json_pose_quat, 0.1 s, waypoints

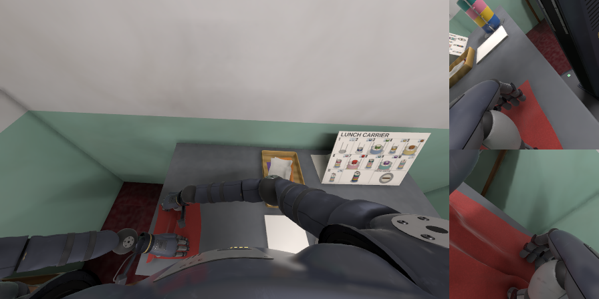R 345 201 16, 0 3 -100, 22 98 3, 50, tips 15 14 125, 21 79 126, 4 79 125, -12 80 122, -27 82 109. L 172 195 23, -1 -7 -100, 22 97 -7, 82, tips 15 3 125, 21 -94 126, 4 -94 126, -13 -94 121, -27 -93 108. Base. Head -9 54. Camera 121 -11 785, 58 -9 -81, -15 -99 0
{"right": {"position": [0.345, 0.201, 0.016], "rotation": [0.001, 0.108, 0.994, 0.016], "gripper": 0.050, "thumb": [0.015, 0.014, 0.125], "index": [0.021, 0.079, 0.126], "middle": [0.004, 0.079, 0.125], "ring": [-0.012, 0.080, 0.122], "little": [-0.027, 0.082, 0.109]}, "left": {"position": [0.172, 0.195, 0.023], "rotation": [0.003, -0.109, -0.993, 0.033], "gripper": 0.082, "thumb": [0.015, 0.003, 0.125], "index": [0.021, -0.094, 0.126], "middle": [0.004, -0.094, 0.126], "ring": [-0.013, -0.094, 0.121], "little": [-0.027, -0.093, 0.108]}, "base": [0.000, 0.000, 0.000], "head": [-0.150, 0.950]}

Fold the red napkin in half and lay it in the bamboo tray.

{"right": {"position": [0.346, 0.199, 0.012], "rotation": [0.001, 0.109, 0.994, 0.012], "gripper": 0.052, "thumb": [0.014, 0.011, 0.125], "little": [-0.027, 0.081, 0.109]}, "left": {"position": [0.173, 0.200, 0.021], "rotation": [0.004, -0.110, -0.993, 0.043], "gripper": 0.072, "thumb": [0.015, -0.005, 0.125], "index": [0.021, -0.090, 0.126], "middle": [0.004, -0.090, 0.126], "ring": [-0.013, -0.089, 0.122], "little": [-0.028, -0.091, 0.108]}, "head": [-0.150, 0.947]}
